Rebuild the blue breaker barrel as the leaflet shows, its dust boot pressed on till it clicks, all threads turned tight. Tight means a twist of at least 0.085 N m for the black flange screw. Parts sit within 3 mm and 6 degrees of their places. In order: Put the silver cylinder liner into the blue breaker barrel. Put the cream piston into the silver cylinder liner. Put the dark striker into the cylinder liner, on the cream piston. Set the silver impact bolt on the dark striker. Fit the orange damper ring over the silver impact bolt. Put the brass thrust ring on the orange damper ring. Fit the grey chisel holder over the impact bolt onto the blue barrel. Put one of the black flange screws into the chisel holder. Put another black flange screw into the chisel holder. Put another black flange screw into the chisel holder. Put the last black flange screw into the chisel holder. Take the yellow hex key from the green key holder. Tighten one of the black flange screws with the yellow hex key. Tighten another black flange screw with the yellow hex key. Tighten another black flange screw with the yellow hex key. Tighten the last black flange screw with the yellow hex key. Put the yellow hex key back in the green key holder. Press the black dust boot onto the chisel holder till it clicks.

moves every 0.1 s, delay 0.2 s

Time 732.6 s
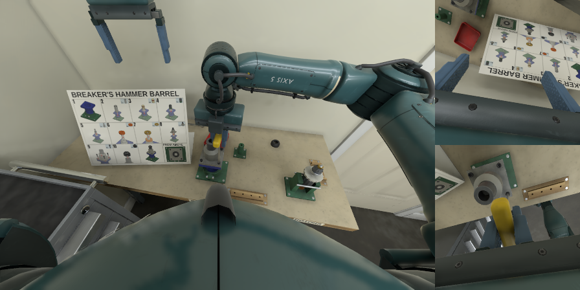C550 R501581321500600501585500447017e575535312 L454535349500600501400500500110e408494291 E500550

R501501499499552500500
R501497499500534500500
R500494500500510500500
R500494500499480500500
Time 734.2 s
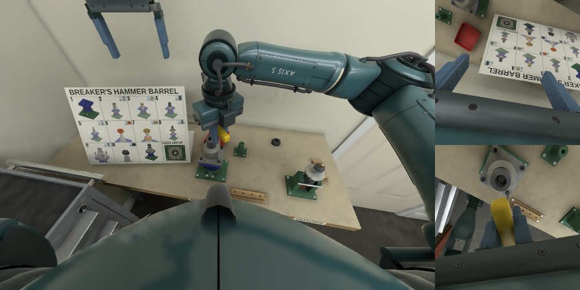C550 R501578321500600501564500577017e574535312 L454534349500600501400500500110e408494291 E500550

R500500499500444499500
R500500499500443499500
R500500498499443499500
R501500498499444500500
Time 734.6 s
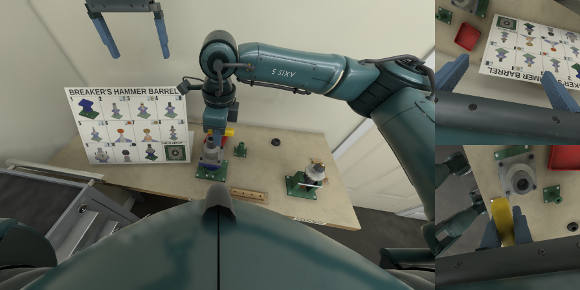C550 R500578321500600501487499599017e574536312 L454534349500600501400500500110e408494291 E500550

R501500499500444500500
R501500500500444500500
R501499499500443499500
R501499499500443499500
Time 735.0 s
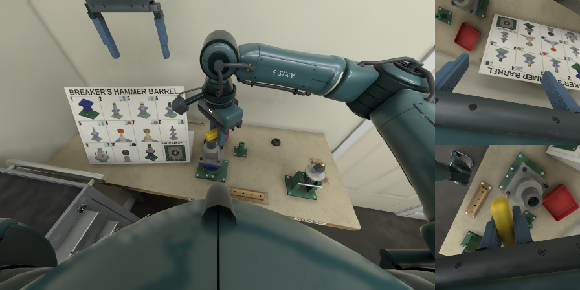C550 R501578320500600500419500559017e574536312 L454534349500600501400500500110e408494291 E500550

R501500500500443500500
R501500500499444500500
R501500500499444500500
R501500501500443499500
